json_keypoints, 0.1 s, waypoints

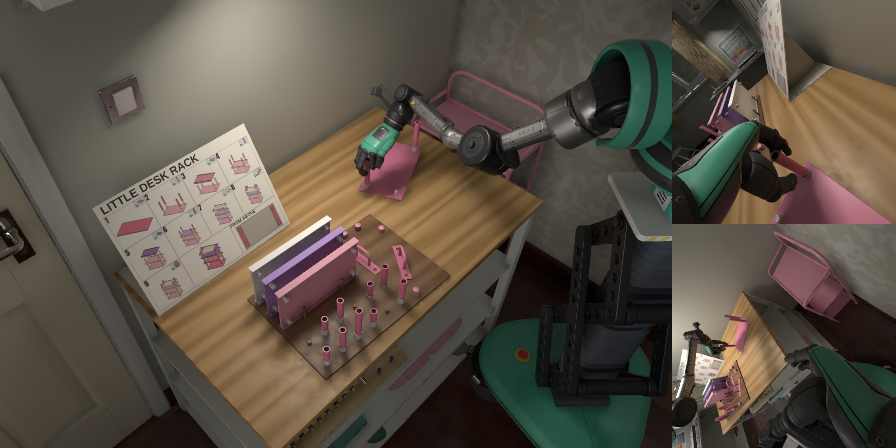R 306 -51 254, -49 86 -13, 64 26 -72, 96, tips 15 -12 123, 21 106 124, 4 106 125, -13 107 122, -28 104 102. L 341 642 86, -4 8 -100, 66 -75 -8, 26, tips 15 -26 124, 23 -67 125, 6 -67 125, -10 -41 61, -21 -39 57. Base. Camera -848 728 1152, 68 0 -74, 0 -100 -1
{"right": {"points": [365.0, -154.0, 270.0, 268.8, -65.6, 296.4, 343.3, -35.7, 212.6], "thumb": [15.0, -12.1, 123.1], "index": [21.1, 105.7, 124.2], "middle": [4.0, 106.3, 125.3], "ring": [-12.5, 106.7, 121.6], "little": [-28.1, 104.4, 102.2]}, "left": {"points": [345.4, 632.8, 205.6, 355.7, 625.0, 84.1, 325.6, 659.2, 87.9], "thumb": [15.1, -26.4, 124.3], "index": [23.4, -67.3, 125.1], "middle": [6.1, -67.0, 124.9], "ring": [-9.8, -40.6, 61.4], "little": [-21.3, -39.4, 57.1]}, "base": [0.0, 0.0, 0.000]}

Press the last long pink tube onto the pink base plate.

{"right": {"points": [364.8, -154.6, 270.3, 268.5, -66.3, 296.1, 343.7, -36.1, 213.1], "thumb": [14.9, -12.0, 123.1]}, "left": {"points": [336.9, 636.3, 267.3, 348.5, 626.5, 145.8, 316.3, 663.0, 149.5], "thumb": [15.1, -24.6, 124.3], "index": [23.1, -68.8, 124.9], "middle": [6.2, -68.3, 125.0], "ring": [-9.8, -39.6, 64.4], "little": [-21.4, -38.6, 59.4]}, "base": [0.2, -0.3, 0.000]}
